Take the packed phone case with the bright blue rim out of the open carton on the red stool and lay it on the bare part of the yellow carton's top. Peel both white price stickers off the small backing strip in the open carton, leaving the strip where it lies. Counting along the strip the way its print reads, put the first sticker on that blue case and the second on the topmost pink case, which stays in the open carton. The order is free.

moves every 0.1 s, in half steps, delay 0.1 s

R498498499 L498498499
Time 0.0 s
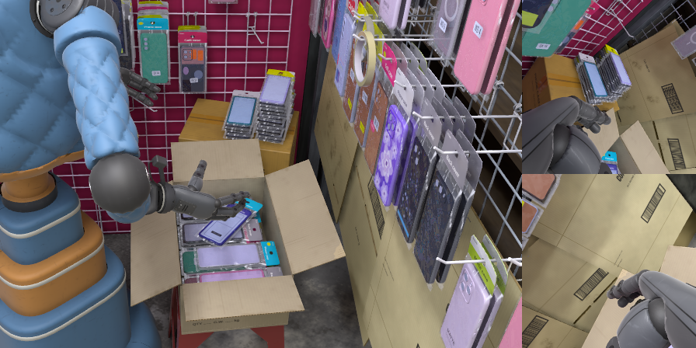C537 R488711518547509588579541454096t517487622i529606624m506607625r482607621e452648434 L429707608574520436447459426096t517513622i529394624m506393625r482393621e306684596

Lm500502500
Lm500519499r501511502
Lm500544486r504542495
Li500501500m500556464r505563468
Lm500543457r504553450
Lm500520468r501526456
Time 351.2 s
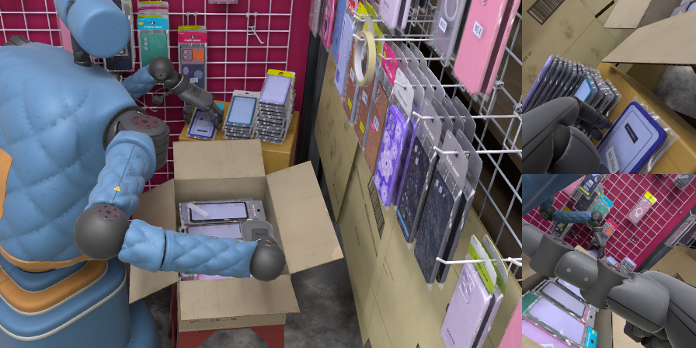C537 R505738492498593538494462592043t625511537i528600625m506541565r487537559e440680440 L468759657510596527402505519080t516501624i528401626m506408625r487459560e375754648

Li501501500
Li501501500
Li501500500e509508482
Li501500500e516516461
Li501501500e521518452
Li501501500e520514456
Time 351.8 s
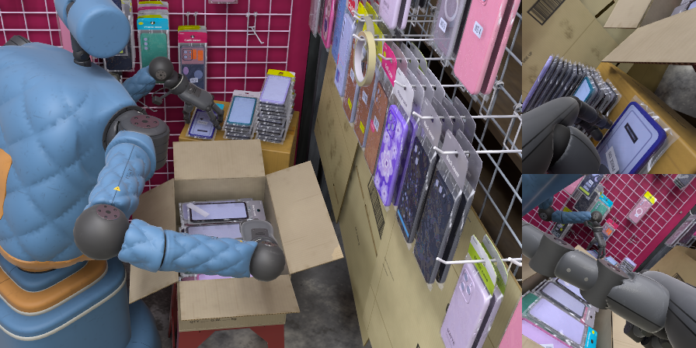C537 R505738492498593538494462592043t625511537i528600625m506541565r487537559e440679440 L468759657510596528402505519081t516501624i528401626m506408625r487459560e377756644

Li501501500
Li501501500
L496502501i501501500
Li501501500
Li501501500
Lt500496500i501500500
L496500501t500499500
L496498501t500501500i500499500m500499500e499496512
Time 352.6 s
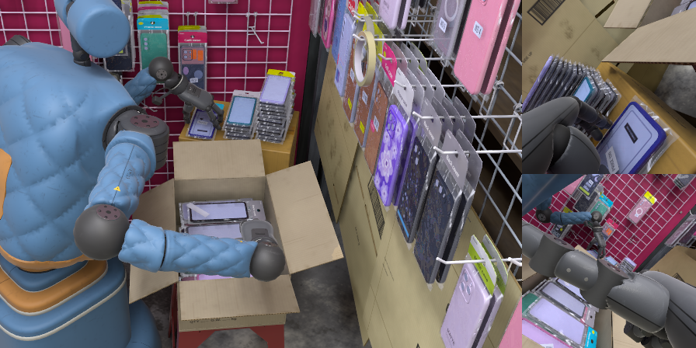C537 R505738492498593538494462592043t625511537i528600625m506541565r487537559e440679440 L468759657510596528402505519081t516502624i528401626m506408625r487459560e379758639

Lt500501500i500499499m500498500e495494519
L496496501t500502500i500498499m500497500e495492519
L494492498t500502500i500497499m500497500e495492519
L496488499t500503500m500497500e497490520
L497480497i501495498e499484527
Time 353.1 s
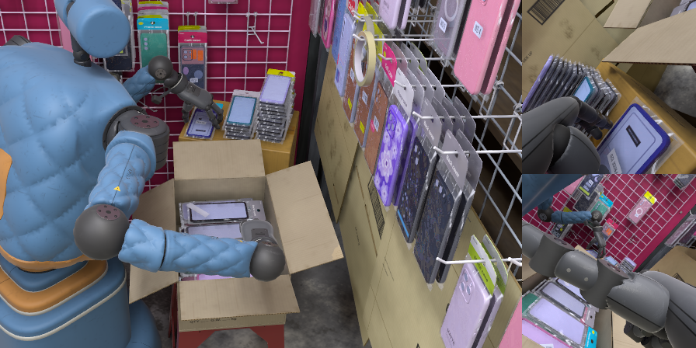C537 R505738492498593538494462592043t625511537i528600625m506541565r487537559e440679440 L467758657509596528402504518085t515505624i528401626m506405625r487459560e377757643

L496474493t501502500m500494500r500501503e500482531
L495480495r500501505e501488521
Lt501501500i500497500r500501505e500494506
Lt501501500i500498500r500500504
hold
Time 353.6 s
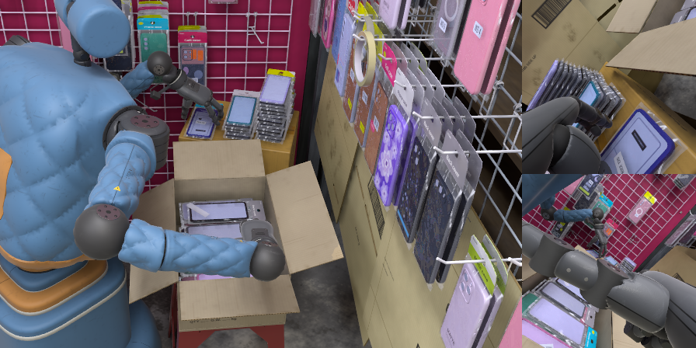C537 R505738492498593538494462592043t625511537i528600625m506541565r487537559e440679440 L466755656509596528402504518092t516507624i529399625m506399625r487460565e377753648

hold
Le512510478
Le522518456
Le526520449
Le526516447
